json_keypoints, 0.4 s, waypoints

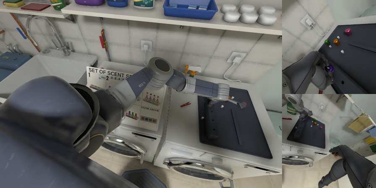R 344 -343 254, 0 0 -100, 100 0 0, 96, tips 15 -12 123, 21 106 124, 4 106 125, -13 107 122, -28 104 102. L 672 -18 61, 0 0 -100, -100 -3 0, 6, tips 17 -31 106, 18 -61 108, 7 -44 68, -10 -40 61, -21 -40 55. Base. Head 39 52. Camera 92 46 676, 48 39 -79, 63 -78 0
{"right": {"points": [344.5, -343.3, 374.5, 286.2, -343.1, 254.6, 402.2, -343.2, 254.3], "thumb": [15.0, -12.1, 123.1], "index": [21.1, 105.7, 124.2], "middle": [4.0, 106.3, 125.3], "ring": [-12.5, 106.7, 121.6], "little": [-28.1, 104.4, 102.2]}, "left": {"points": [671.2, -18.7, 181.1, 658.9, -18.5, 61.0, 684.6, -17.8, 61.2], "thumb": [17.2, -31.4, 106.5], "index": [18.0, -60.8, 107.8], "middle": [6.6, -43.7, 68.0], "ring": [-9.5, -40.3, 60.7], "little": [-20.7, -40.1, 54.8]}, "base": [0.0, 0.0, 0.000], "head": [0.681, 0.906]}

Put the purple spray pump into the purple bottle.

{"right": {"points": [344.5, -343.0, 374.5, 286.2, -343.0, 254.7, 402.2, -343.0, 254.4], "thumb": [14.9, -12.0, 123.1]}, "left": {"points": [670.2, -16.7, 231.4, 660.5, -16.8, 111.4, 680.5, -16.1, 111.5], "thumb": [17.6, -36.9, 104.1], "index": [19.2, -53.9, 104.6], "middle": [6.6, -44.2, 64.1], "ring": [-10.0, -41.3, 57.0], "little": [-20.8, -40.0, 52.6]}, "base": [0.0, 0.1, 0.000]}
